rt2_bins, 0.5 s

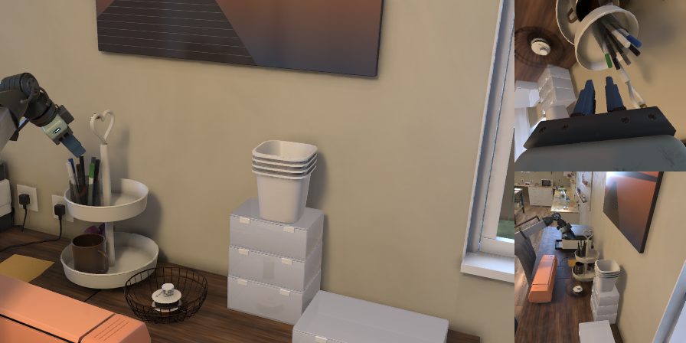R 548 740 1185, 54 35 -77, -23 94 27, 22. Camera 428 -778 1628, 35 88 -32, 93 -36 3

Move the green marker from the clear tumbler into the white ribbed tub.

0 129 151 115 112 118 145 194
